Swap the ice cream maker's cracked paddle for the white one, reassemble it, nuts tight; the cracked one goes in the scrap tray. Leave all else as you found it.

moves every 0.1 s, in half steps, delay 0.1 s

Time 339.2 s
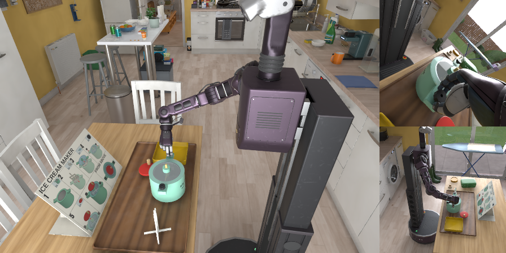C535 R471703487500600500495500400027t512520605i520559606m505559606r491535547l482535543e528633507

R501498498500610500500t500497500i500503500m500503500r500499504l500498504
R501496496502606501500l500499503
R501498496502600501500r500500502l500500502
R499498492497594503500m501499500l500501503e559518498
R498498490497592503500r500500502e571564463
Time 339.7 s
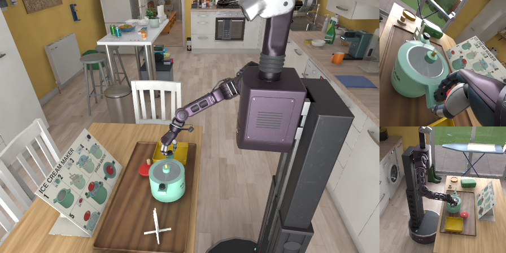C535 R471703488501600501419502441036t512516604i520564606m505564606r492534552l482533547e545630515

R501498493500600503500r500500502l500500501e575596427
R500498500502614501500l500500501
R500498503502624501500r500500502
R500500503502626501500
R502500501503616500500
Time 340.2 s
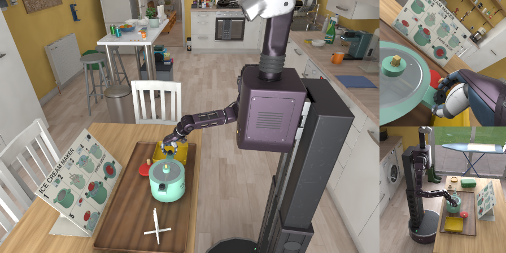C535 R471703487500600499404501529035t512516605i520564606m506563606r492534555l481534549e559651497

R500500500503604500500l501499500
R497498497503592500500e450550351
R497498497503580500500e441538325
R502502494503564497500l500500501e440520335
R505502494501538496500
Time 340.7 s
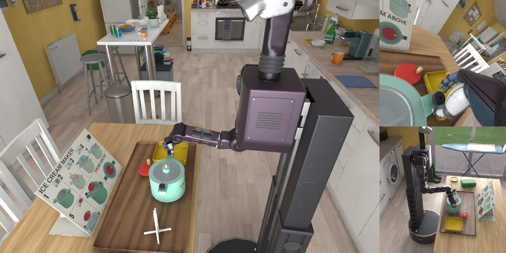C535 R471702488498600499456500590035t512516605i520564606m506563606r492534555l482533549e551666462

hold
R502502501
hold
Rt500501500i499497500m500498500
Rt500505500i499493500m500494500
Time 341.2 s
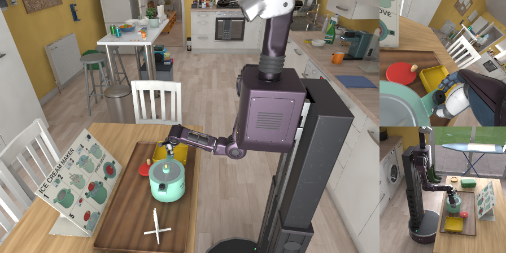C535 R471703488500600500466500594035t512516605i520563606m506563606r492534555l482533550e546666450

R501500496
R503500497502498501500t500505500i500493500m500494500
Rt500504500i500493500m500494500
R501500498501498498500t500499500i500498500m500494500
Rt500502500i500496499m500498499
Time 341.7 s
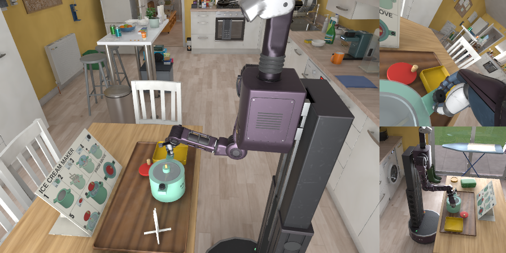C535 R471703487499600500465499594023t513520605i520556606m506555606r492534555l482533550e547666450

Rt500508498i499494498m499497498r500500499l500500499
R500500497500498500500t501515496i499492497m499495497r500500497l501500498
R500500497500484500500t502517495i499491497m499493497
R500498497500464500500t502515496i499490497l501500498
R501498498500436500500t502513497i499491498m500494498r500500498l500500498
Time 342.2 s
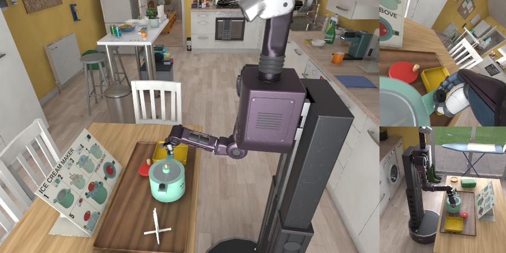C535 R471703487501600500458500591020t513522604i520555606m505554605r492534553l483533548e547666451

R500498497500406500500t501510498i499492498m500495499r500500498
R500498497500384500500r500500498l500500498e566474639
R500498497499376502500t500512497i498490497m500495498r500500498
R501500496497376500500t501514496m500494497r500500498l501501498
R501500496498376499500t501515496i498489497m500493497r500500498
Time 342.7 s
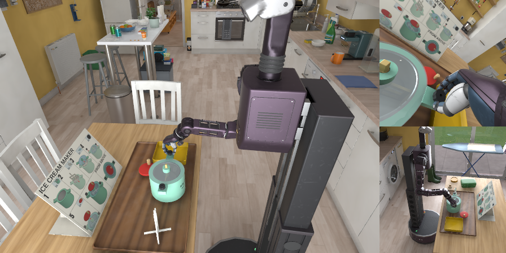C535 R471703487500600501403500526020t513522604i520555606m505554606r492534550l482533546e560662476

R503498497498376499500r500501498l500501498e469410636
R504498498497378497500
R504500498497380497500
R504498498498378499500
R504498498497376500500t502514496r500501499l500501499
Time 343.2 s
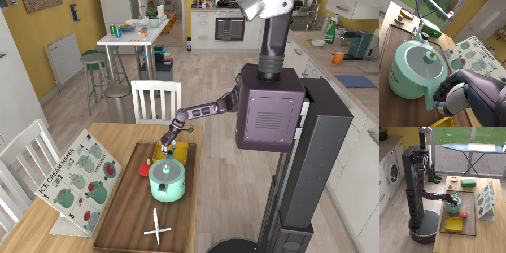C535 R471703487500600501430501429020t512523604i520555606m505554605r492535548l482534543e551643505

R504498498498376499500e390470497
R504498498498390499500e393458499
R504498501500416497500e412456499
R504498501501448498500
R504498501501476498500
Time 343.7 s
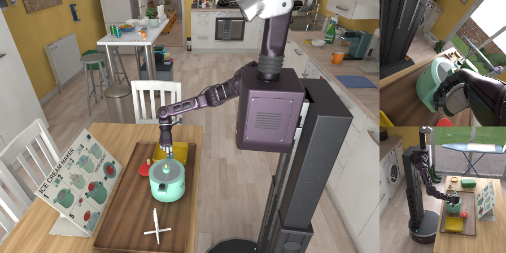C535 R471703487500600500511500401020t512522604i520555606m505554605r492536547l482535543e528635506

hold
hold
Rt502510498i499492498m500495498e498492506
R504498501503504500500t501503499i500498499m500498499
R504498501502524501500t500499500i500501500m500501500
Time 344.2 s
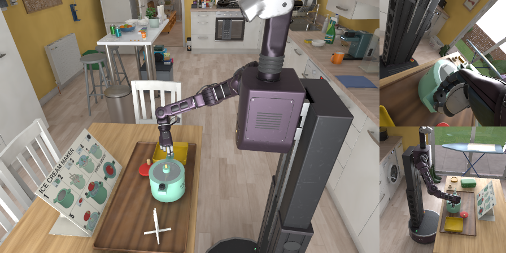C535 R471703487500600500517500401020t512522604i520555606m505554605r492536547l482535543e524634505

R504498501500550500500t500497500i500503500m500503500
R504500501500582500500t501495500i500506500m500506500
R503500500503606500500t501492500i500509499m500508499r500498502l500499501e583488538
R501498498502610501500t501496500i500505499m500507499r500498505l500498504
R500496497500604503500m501505499r500499504l500499503
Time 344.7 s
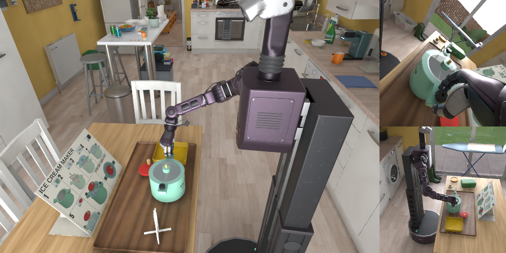C535 R472703488501600502459502409035t512515604i520563605m505563605r492534548l482535543e536633511

R500498497499598502500m501500500r500500503l501499505
R498498493497594503500t500501500i500499500r500500502e558520496
R498498490497592503500l500499503e568560466
R498498493500600503500r500500502e572594430
R498496499502612501500l500500501
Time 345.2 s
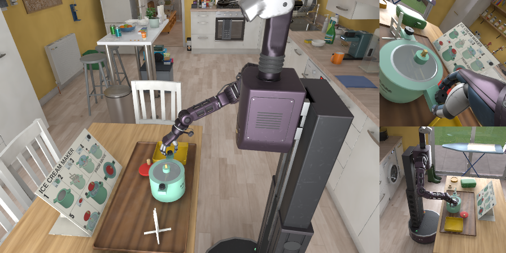C535 R472703487501600500405501467036t512515604i520563605m506564605r492534553l482533549e552635513

R500498503503624503500r500500502e540610374
R499498504503626503500
R500498503503616500500
R500498500503600500500
R498498499503588500500e457544377
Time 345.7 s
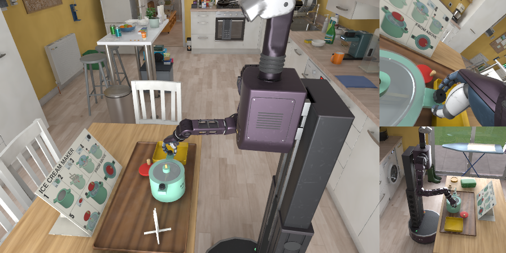C535 R471703487500600499421501561035t512515604i520563605m506564605r492534555l482533550e559659484

R497498500502578501500e448538341
R500500497503570500500e440524326
R502504494503548497500e451506378
R504502495
hold
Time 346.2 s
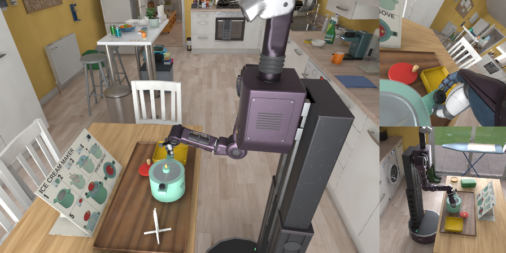C535 R471703487500600500465500594035t512515604i520563605m506564605r492534555l482533550e547666451

hold
hold
R501500496500500500500t500504500i500496500m500495500
hold
Rt500504500i500496500m500495500
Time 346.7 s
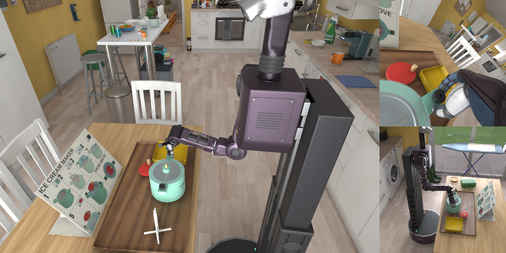C535 R472703487500600500466500594031t512517604i520561605m506561605r492534555l482533550e546666449

R500498500500498500500t500504500i500496500m500495500
Rt500504500i500496500m500496500
Rt500504500i500496500m500495500
Rt500499500i500500501m500495500
R500500497500494500500i500501500m500495500
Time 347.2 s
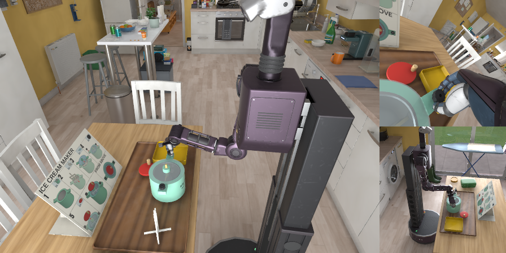C535 R472702487500600500465500594022t512521605i520556605m506554605r492534555l482533550e546666449

R500500497500478500500t501506499i500497499m499499499
R500500497500454500500t501512498i499494499m499497498r500500498l500500498e539502553
R500500497500422500500t500508498i500496499m500498498
R500500500499396502500t500508498i499495499m500497499r500500497l501500498e566482626
R498498499499380502500t500509498i499494498m500496498l501500498
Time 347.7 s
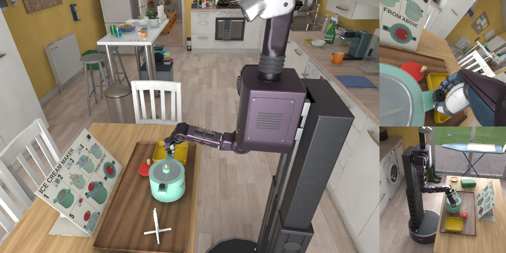C535 R472703487500600501432500573020t513523604i520557606m505554605r492534553l482533548e553666459

R500498497500378500500t501510497i499493498m500495498r500500498
R501498496498376499500t501511497m500494498r500500498l500500498
R501498496497374500500t501513497i499492498r500500498l500500498
R503498497497376500500i499491498m500493498r500500498e459410623
R504498498498380499500r499500498l500501498
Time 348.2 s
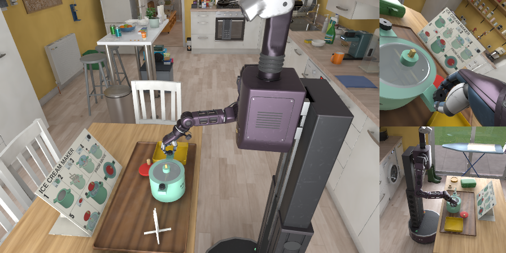C535 R471703488500600501403500476019t512524604i520557605m505554605r492533550l482533545e560651496

R504498498498378499500m500492497
R504500498498378499500r500501499
R505500497497376500500e400482497
R505498497497380500500e390466497
R504498498498398499500t503512496r500501499l500501499e399456499
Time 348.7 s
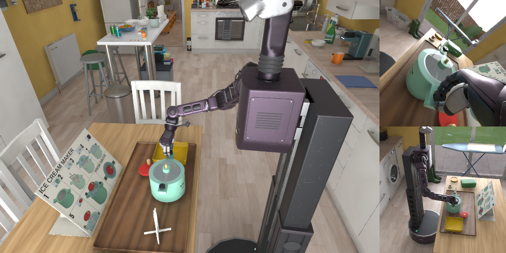C535 R471703487499600500472500404019t511523604i520556606m505554605r492534548l482534544e541640506

R506498500501426498500e422460497
R507498501501458498500
hold
R506498502t504514496m500493497r499501499
hold
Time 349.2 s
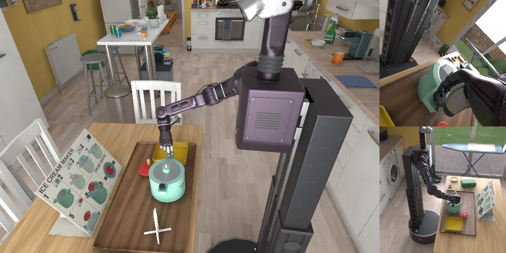C535 R471703487499600499516500401019t511523604i520556605m505554605r492535547l482535543e525633506

hold
Rt502507499i500496499m500496499
R506498502501504498500t499500500i500499500m500499500r501500500e501492508
R506498502501524498500t500498500i500502500m500502500e517488520
R506498502501550498500t500496500i500504500m500504500
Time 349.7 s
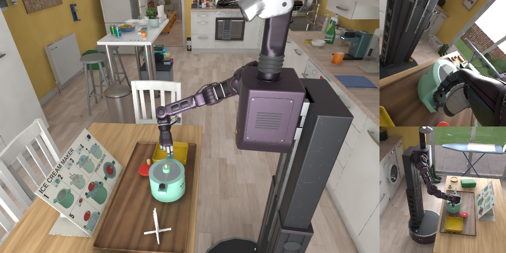C535 R471702487500600500514500401021t510522604i520557606m505555606r492536547l482535543e525633506

R506500500500582500500t502493500i500507500m500508500r500499501l500500501
R503500500502604501500m500507499r499499503l501498502
R501498498502610501500t502497500m500506499r500498504l500498504
R500496497500602500500i500500499m500502500r500499506l500499503
R501498496499598502500m500499500e554490517
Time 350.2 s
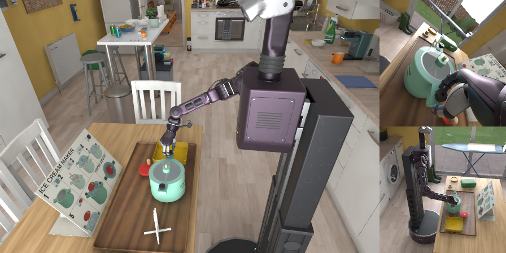C535 R472703488501600501442501418036t512516604i520564606m505565605r492534550l482533546e540631514

R500498494499592502500r500500502l500500501e559520495
R499498492499592502500r500500502l500500501e568558466
R498498493500600503500l500500501e568588437
R498498499502612501500l500500501e560608404
R497498503502622501500l501500503
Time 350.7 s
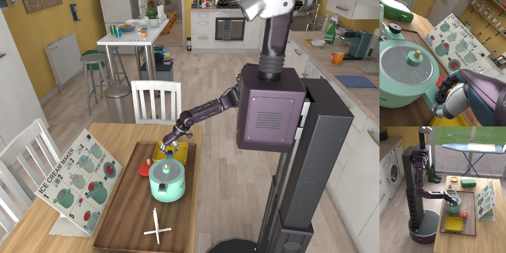C535 R472702487501600499401500486035t513516604i520563605m505563605r492533555l482533548e555639510

R500500506503626500500
R500500503503612500500l500500501
R501500498503592500500
R498500499503576500500e465540402
R497500500503570500500e455542358
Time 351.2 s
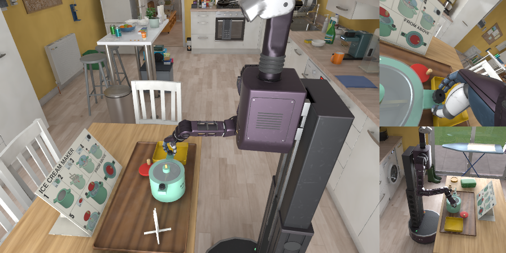C535 R472702487499600499429500570035t513516604i520563605m505563605r492534555l482533550e557660481

R498500499501568498500e444534322
R504504493501558496500e441514338
R504502493501536496500e459500406
R503502497
R503502500501504498500
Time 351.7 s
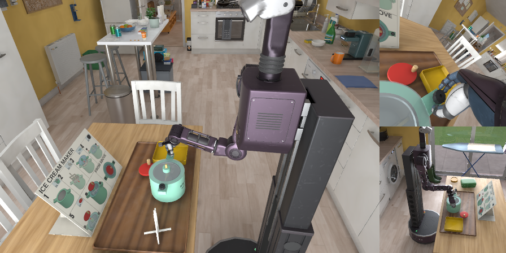C535 R471702487499600499466500594035t513516604i520563605m505563605r492534555l482533550e546666449

hold
hold
Rt500504500i500496500m500496500
R498500496501498498500
Rt500504500m500496500
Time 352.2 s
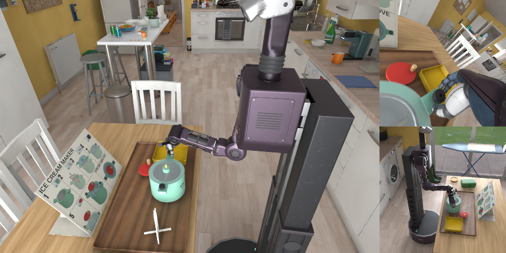C535 R472702487500600500467500594031t513517604i520561605m505561605r492534555l482533550e546666448

Rt500504500i500497500m500496500
Ri500497500m500496500
R500500497500498500500t500504500i500497500m500496500
Rt500499500i500501500m500496500
Rt499500500i500501500m501500500
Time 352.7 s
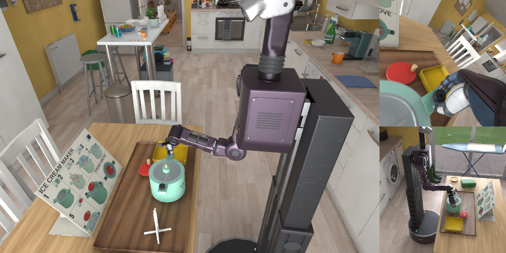C535 R471703487500600500466500594023t513521605i520558605m505556605r492534555l482533550e545666448

R500500497500486500500t500506499i499498500m500499500e514502517
R500500497500464500500t501511497i499495499m500496498r500500498l500500498
R500500500500434500500t501507499i500497500m500497499l501500498
R500500500500404500500t500506498i500496499m500496498r500500497
R500498500500384500500t500508498i500495499l501500498e567478638
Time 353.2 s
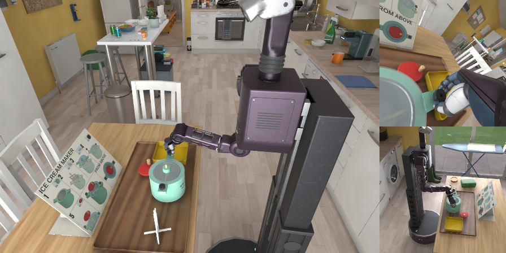C535 R472703487501600500438500579022t513522604i520558605m505555605r492534553l482533548e551666454

R500498497500378500500t500510498m500496499r500500498
R500498497497376500500t500511497i499494498m500495498r500500498l500500498
R501498496497376500500t500512497i499493498m500494498r500500498l500500498
R501498496497378500500m500493497r499500498e472412639
R503498497498378499500t502512497r499500498l500500498e448422602
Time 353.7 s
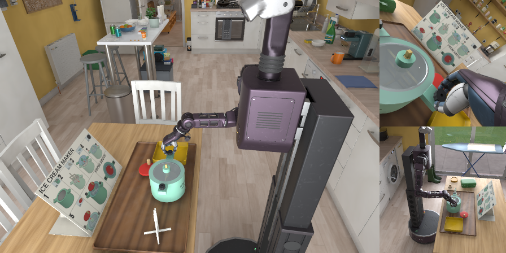C535 R471703487500600501401501485020t511524604i520558605m505556605r492533550l482533545e561655491

R503498500497376497500r500501498
R503498500497376497500t503512497l500501499
R503498497497376500500
R504498495497376500500e390462504
R503498497498390499500m500493498r499501499l500501499e391450505
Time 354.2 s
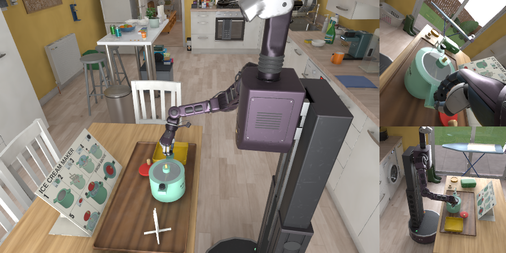C535 R471703487500600501464501407020t511524604i520557605m505555604r492534548l482534543e543642505

R503496500498414499500e409452502
R503496500500446500500
hold
R506498500501494498500
hold
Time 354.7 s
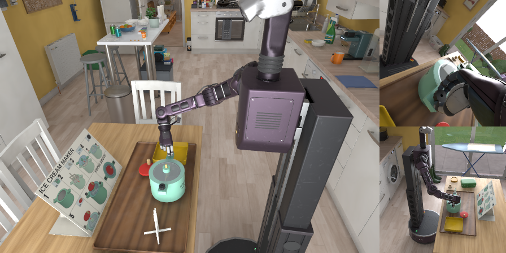C535 R471703487500600500517500401020t511523604i520557605m504555605r491535547l482535543e525634505

Rt504513497r500501500
Rt503509497i499495499m500495498e499492504
Rt501503500i500499500m500499500
R504498501500506500500t500499500i500501500m500501500r500499500
R503498500500524500500t500497500i500503500m500503500
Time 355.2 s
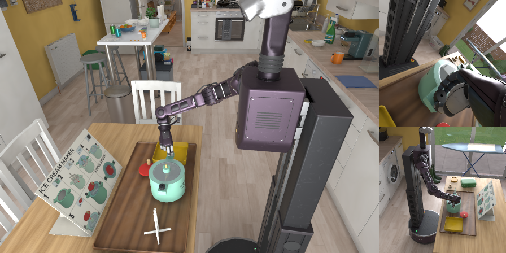C535 R471703487500600500517500401022t511522604i520557605m504556605r491536547l482535543e524633506

R503498500502548501500t500494500i500505500m500506500e539496525
R503500500502576501500t501493500i500506500m501507500r500500502l500499501
R503500500502598501500t501496500i500502500r500499505l500498504
R501498498500608500500m501502500r500499504l500499503
R500496497502610501500t501500500l501499505
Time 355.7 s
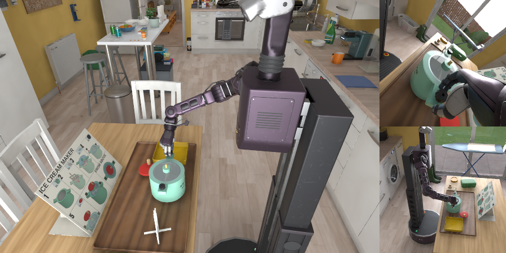C535 R472703488501600501462501407035t512516604i520563605m505564605r492534550l482533545e536632511

R498496496500602503500i500500501r500500502
R498496493499596504500l501500503e560512501
R498496490497596503500r500500502e566552472
R500498494500600503500i500500499r500500502l500500501e566578446
R498496499502606504500
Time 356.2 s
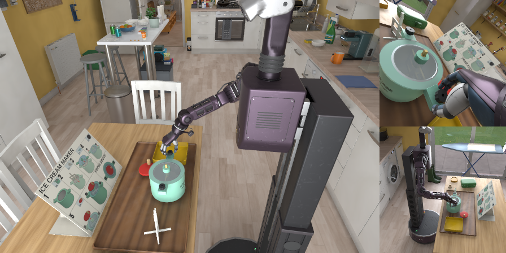C535 R472703487502600500405502468035t512516604i520563606m505564605r492534554l482533549e551634513

R497496500503610503500r500500502
R497498500503612503500r500500501
R499498502502612501500
R500498500502600501500
R498498499503578500500
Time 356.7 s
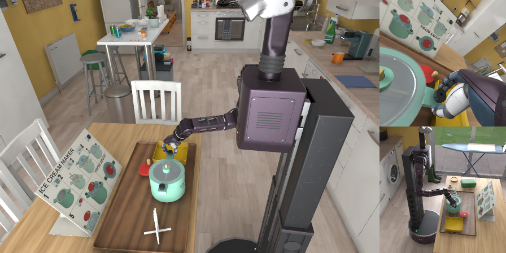C535 R472703487501600499417501556035t512516604i520563605m505564605r492534555l482533550e558655490

R498498499503550500500
hold
hold
hold
hold
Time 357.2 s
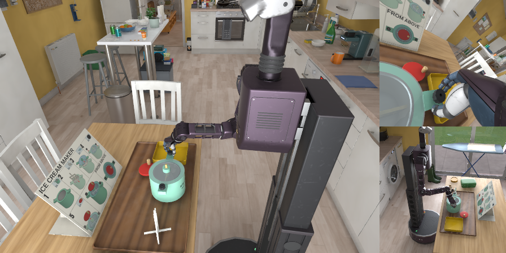C535 R472702487501600500437500577035t512516604i520563605m505564605r492534555l482533550e554661478

Rt500505500i500496500m500495500
R497498497
R497498497502498501500i500496500m500495500
Rt500504500i500496500m500495500
Rt500504500i500496500m500495500
